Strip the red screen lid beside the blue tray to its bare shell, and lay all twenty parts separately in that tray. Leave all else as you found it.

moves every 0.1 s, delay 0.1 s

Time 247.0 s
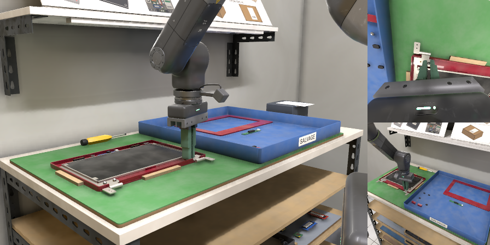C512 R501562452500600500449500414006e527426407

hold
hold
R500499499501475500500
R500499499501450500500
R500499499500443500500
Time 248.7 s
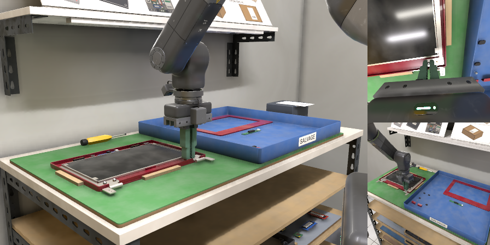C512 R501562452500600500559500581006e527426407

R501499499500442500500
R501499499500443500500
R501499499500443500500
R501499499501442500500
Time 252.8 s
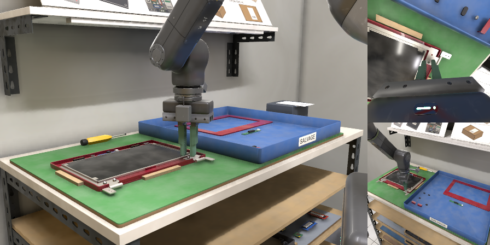C512 R501560452500600500586500449013e528426407

R500499499500555500500
R501499499500556500500
R501499499500556500500
R500499499500556500500
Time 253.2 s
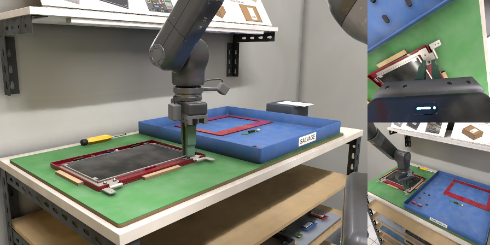C512 R501560452500600500518500402013e528426407

R500499499500556500500
R501500499501552500500
R501502499501532500500
R500503499
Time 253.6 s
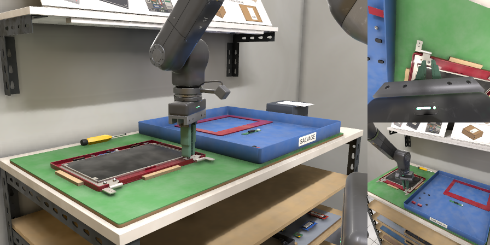C512 R501561452500600500450500413013e527426406

R500503499500501500500
R501502499500500500487
hold
hold
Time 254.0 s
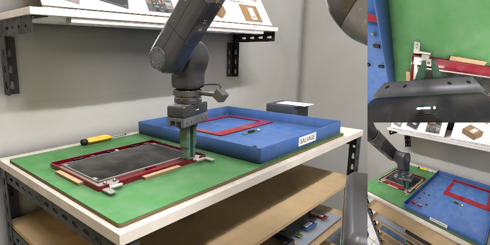C512 R501562452500600500449500414007e527426407

hold
hold
hold
R501499499500475500500
R501499499500451500500
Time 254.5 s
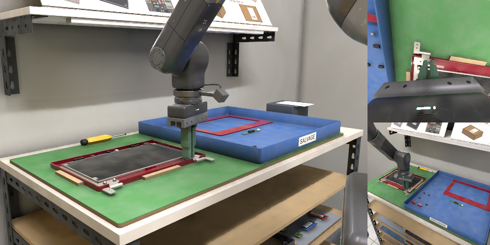C512 R501562452500600500463500407006e527426407

R501499499500443500500
R501499499500442500500
R501499499500442500500
R501499499500442500500
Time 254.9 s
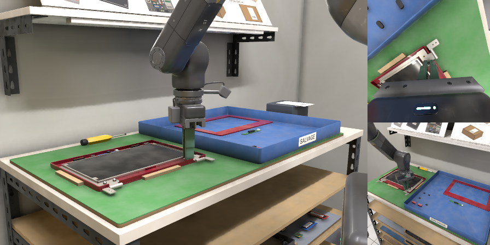C512 R501562452500600500548500413006e527426407

R501499499500442500500
R501499499500442500500
R501499499500442500500
R501499499500442500500
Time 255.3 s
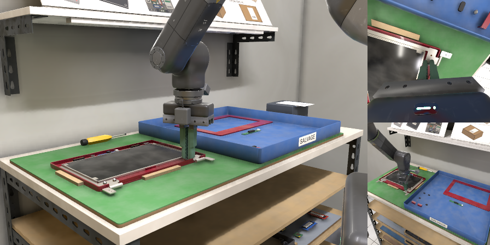C512 R501562452500600500598500483006e527426407

R501499499500442500500
R501499499500442500500
R501499499500442500500
R501499499501443500500
